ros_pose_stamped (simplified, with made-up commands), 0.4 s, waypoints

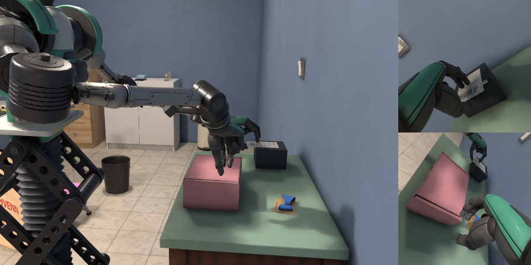R 505 -163 143, 13 -1 -99, 32 95 4, 36, tips 15 21 125, 23 73 125, 6 72 125, -10 41 66, -21 39 60. L 638 273 83, 57 -4 -82, -82 6 -58, 32, tips 15 -23 124, 24 -70 126, 7 -70 126, -10 -40 66, -21 -39 59. Base. Camera 441 -1029 450, 0 97 -25, 100 0 1
right_pose: {position: {x: 0.5053, y: -0.1627, z: 0.1430}, orientation: {x: 0.163, y: 0.984, z: 0.008, w: 0.065}}
right_gripper: {position: 0.0362}
right_thumb: {thumb_x: 0.0150, thumb_y: 0.0212, thumb_z: 0.1247}
right_index: {index_x: 0.0234, index_y: 0.0726, index_z: 0.1249}
right_middle: {middle_x: 0.0061, middle_y: 0.0722, middle_z: 0.1252}
right_ring: {ring_x: -0.0099, ring_y: 0.0407, ring_z: 0.0657}
right_little: {little_x: -0.0214, little_y: 0.0389, little_z: 0.0601}
left_pose: {position: {x: 0.6381, y: 0.2733, z: 0.0832}, orientation: {x: -0.650, y: 0.698, z: -0.222, w: 0.205}}
left_gripper: {position: 0.0321}
left_thumb: {thumb_x: 0.0151, thumb_y: -0.0232, thumb_z: 0.1242}
left_index: {index_x: 0.0236, index_y: -0.0702, index_z: 0.1256}
left_middle: {middle_x: 0.0067, middle_y: -0.0704, middle_z: 0.1255}
left_ring: {ring_x: -0.0096, ring_y: -0.0396, ring_z: 0.0655}
left_little: {little_x: -0.0214, little_y: -0.0387, little_z: 0.0595}
base: {forward: 0.0000, left: 0.0000, turn_left: 0.000}

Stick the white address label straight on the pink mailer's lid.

right_pose: {position: {x: 0.5054, y: -0.1627, z: 0.1428}, orientation: {x: 0.163, y: 0.984, z: 0.008, w: 0.065}}
right_gripper: {position: 0.0357}
right_thumb: {thumb_x: 0.0150, thumb_y: 0.0221, thumb_z: 0.1242}
right_index: {index_x: 0.0234, index_y: 0.0727, index_z: 0.1249}
right_middle: {middle_x: 0.0061, middle_y: 0.0715, middle_z: 0.1252}
right_ring: {ring_x: -0.0099, ring_y: 0.0407, ring_z: 0.0650}
right_little: {little_x: -0.0210, little_y: 0.0382, little_z: 0.0595}
left_pose: {position: {x: 0.6379, y: 0.2730, z: 0.0830}, orientation: {x: -0.650, y: 0.697, z: -0.222, w: 0.205}}
left_gripper: {position: 0.0173}
left_thumb: {thumb_x: 0.0152, thumb_y: -0.0299, thumb_z: 0.1242}
left_index: {index_x: 0.0236, index_y: -0.0601, index_z: 0.1257}
left_middle: {middle_x: 0.0067, middle_y: -0.0607, middle_z: 0.1256}
left_ring: {ring_x: -0.0096, ring_y: -0.0396, ring_z: 0.0657}
left_little: {little_x: -0.0212, little_y: -0.0388, little_z: 0.0595}
base: {forward: -0.0001, left: 0.0001, turn_left: 0.000}
